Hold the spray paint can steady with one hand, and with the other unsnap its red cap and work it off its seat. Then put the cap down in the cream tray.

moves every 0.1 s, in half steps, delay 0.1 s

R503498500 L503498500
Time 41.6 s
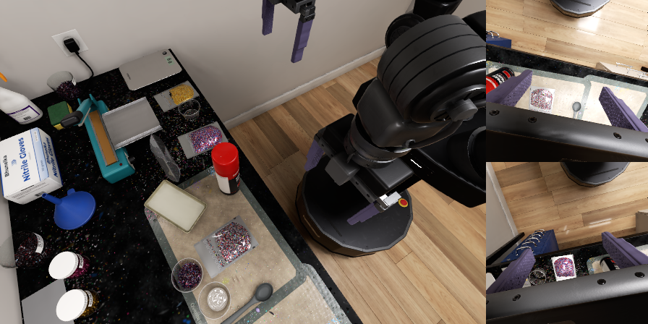C561 R523592379500600500551500414110e605519398 L540604290500600500551500414110e624531302

R498498504497500500500 L498506507498502504500
R492500512492500500500 L492520515498504510500
R482502516484498504500 L483536529495506518500
R473502512479494506500 L472552543492510527500
R466506499474490510500 L467558547490512531500
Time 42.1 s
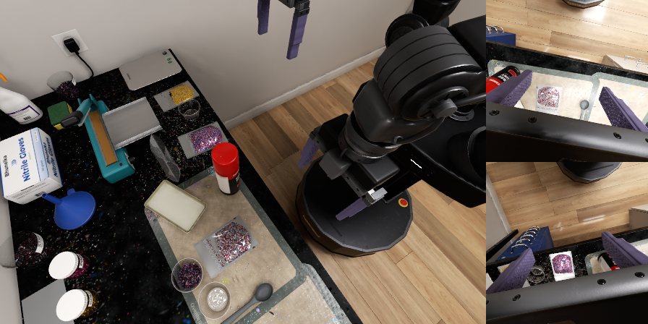C561 R519592382499600491552493415110e604519401 L537610295490599497547502412110e626529304

R464510482475486515500 L464558547492512532500
R466512461478484518500 L464554544492512532500
R465514445479486522500 L466550540490512534500
R466514434482486522500 L467546538490512534500
R467516424485484522500 L468544536492512532500
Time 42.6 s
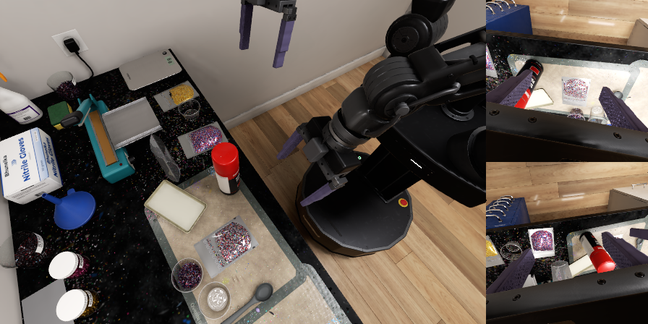C561 R509596373487594469565485425110e601520408 L526626307461592492535507407110e630527309

R468520415488484522500 L466540531492512532500
R469522408491484522500 L466536528490512534500
R472522408492484521500 L468532527490514534500
R475520409494486520500 L468528524490514534500
R478518409497488517500 L470524520490512534500
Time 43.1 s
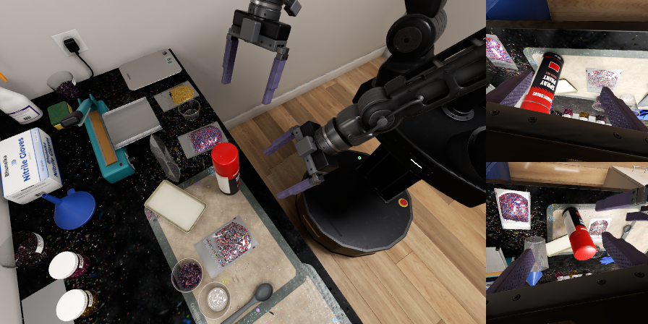C561 R500603349475587458578492438110e591525418 L517636315434575491521507403110e626529324

R479520413500492511500 L470520517492512532500
R483522423504496507500 L468516513492512532500
R486524432505498506500 L470512509490512534500
R491520449506500503500 L474508508492512532500
R493516466 L477504505493510528500
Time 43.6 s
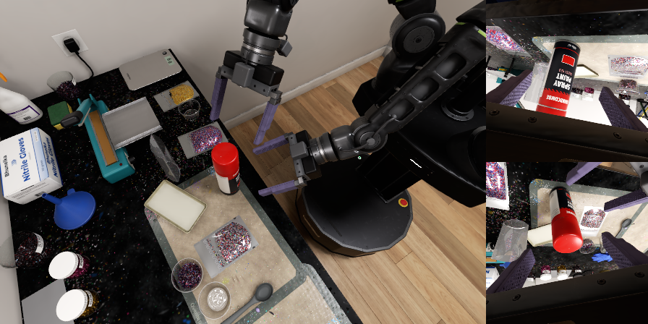C561 R494609328471586458582499442110e571535420 L508642319414551495508503400110e619544348

R495510480 L483502502494508522500
R499506490 L490500501495504515500
L496498501498502507500
R504498499501500501500
hold
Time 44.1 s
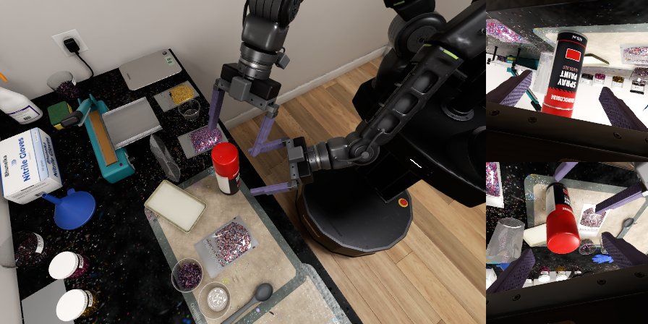C561 R493612324471586459581500442110e566538417 L504642320407538498503500400110e614555355

hold
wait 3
R504496499 L504498499
hold
hold
R501500499 L500498500
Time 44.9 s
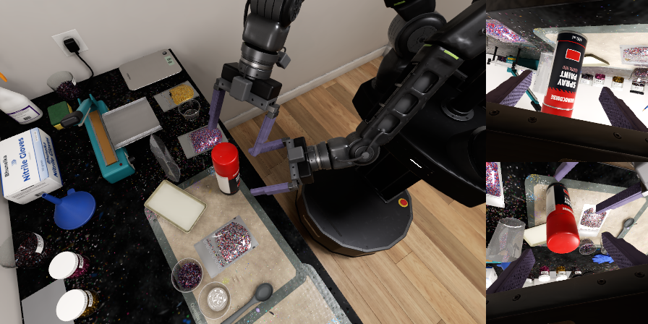C561 R493612324471586459581500442110e566538416 L504643320408538498503500400110e614554355

R494508497 L487504501
R488520492 L470512500500500503500
R482536487e466528493 L450520500
R481544479 L436526499
R484544480 L438524498
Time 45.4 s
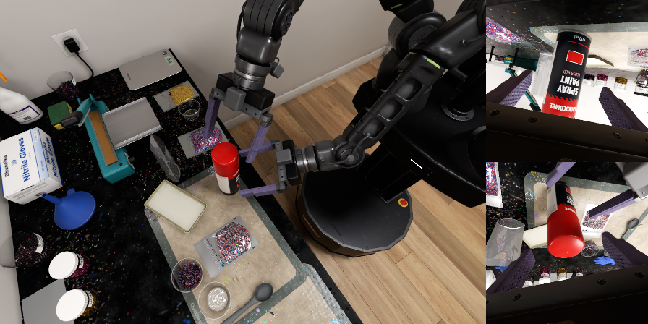C561 R490618322471587459581500442110e562541415 L495646320407537498503500400110e610559354

R488536481 L448520497500500500460
R495524486500500500500 L463514499500500500460e479530492
R499514493 L480508499500500500460
R500504497 L493500501
L500498500500500500460
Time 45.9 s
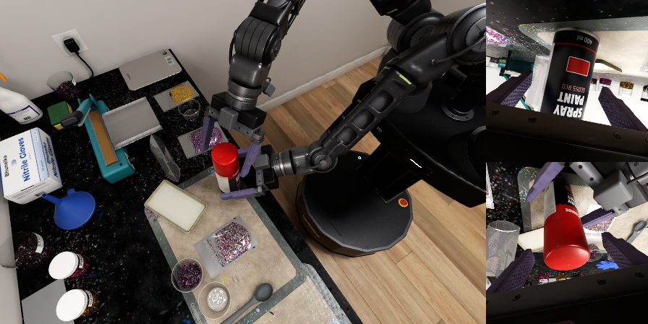C561 R487626318471587459582500442110e556546412 L484651320407537498503500400104e602568350

L503498500500500500460
R503498500500500500460 L504498499501500501460
R503498500500500500460 L501498499501500501460
R503498500500500500460 L501498499500500500460
L503498497500500500460
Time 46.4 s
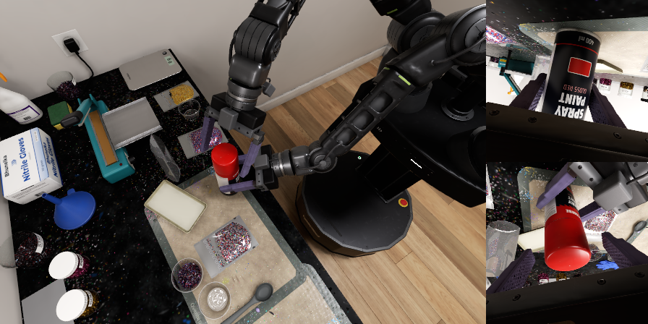C561 R487626318471587459582500442110e556547412 L483651320407537498503500400065e602568350

L504498499500500500490
R501498499500500500460 L503498500500500500490
R501498499500500500460 L501498499500500500490
R503498500500500500460
R503498500499500501460
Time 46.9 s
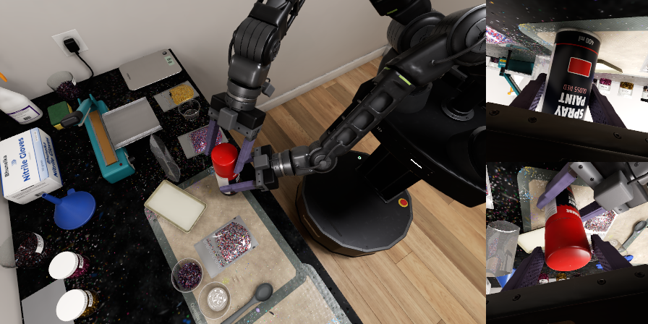C561 R487626318472587459582499442073e555547412 L484651320407537498503500400065e602568350

R503498500500500503460 L503498500
R503498500501500501490
R501498499500500500490
R501498499500500500490
hold
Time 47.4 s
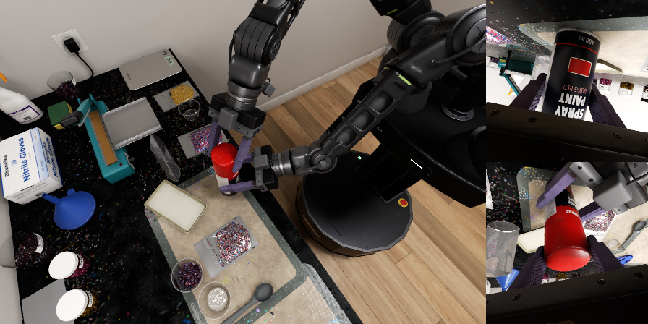C561 R487626318472587459582499442065e556547412 L483651320407537498502500400065e602568350

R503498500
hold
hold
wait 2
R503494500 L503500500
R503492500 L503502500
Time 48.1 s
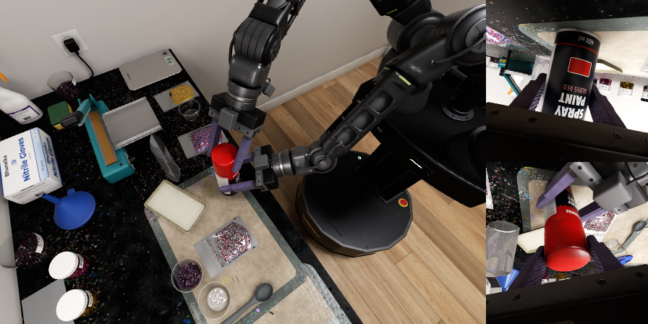C561 R487626318472587459582499442065e556547412 L483651320407537498502500400065e602568350

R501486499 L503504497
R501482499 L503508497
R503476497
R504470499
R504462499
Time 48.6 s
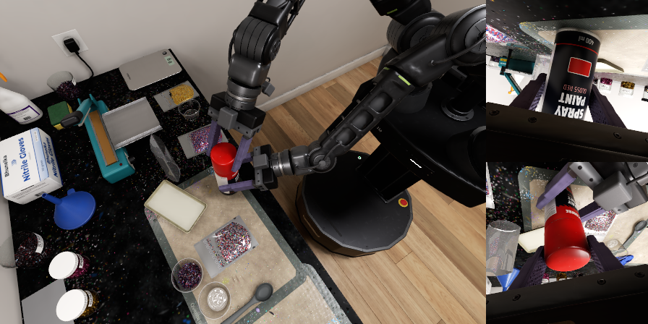C561 R486626319471587459582500442065e556546412 L483650320407536498502501400065e602568350

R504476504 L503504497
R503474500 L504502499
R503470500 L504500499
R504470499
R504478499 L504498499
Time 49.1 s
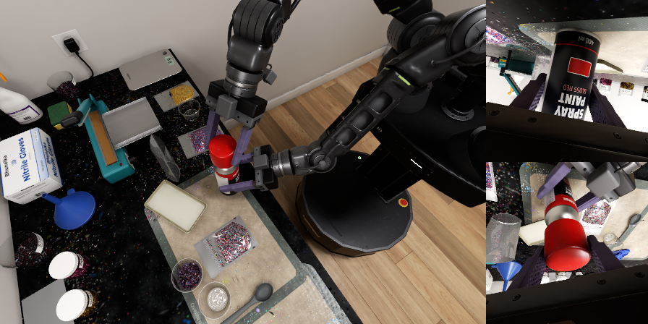C561 R487616318471587459582499442066e558544412 L483651320407537498502500400065e602568350

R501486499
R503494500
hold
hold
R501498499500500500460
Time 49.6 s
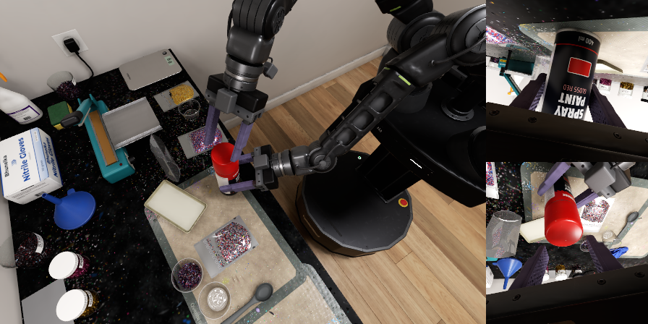C561 R487613318472587459582499442059e559543412 L483651320407537498503500400065e602568350

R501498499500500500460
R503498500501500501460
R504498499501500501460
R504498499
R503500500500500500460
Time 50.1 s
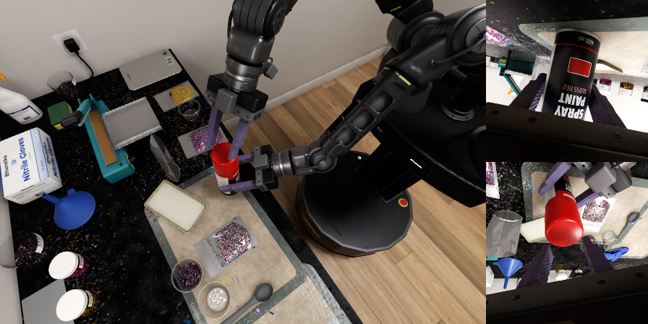C561 R487613318471587459582500442045e559543412 L483651320407537498503500400065e602568350

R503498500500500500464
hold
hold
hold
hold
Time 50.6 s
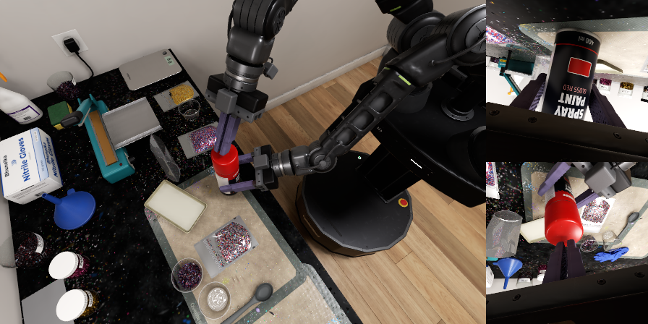C561 R487613318471587459582500442000e559543412 L483651320407537498503500400065e602568350

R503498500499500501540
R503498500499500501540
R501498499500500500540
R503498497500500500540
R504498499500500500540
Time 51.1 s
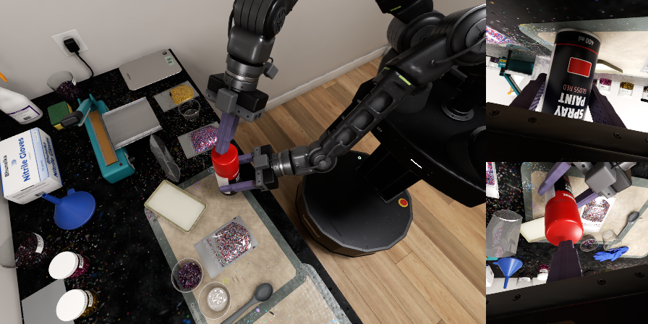C561 R487613318471586459582500442000e559543412 L483651320407537498503500400065e602568350

R503498500500500500540
R503498500500500500540
R503498500500500500540
R503498500500500500540
R501498499500500500540
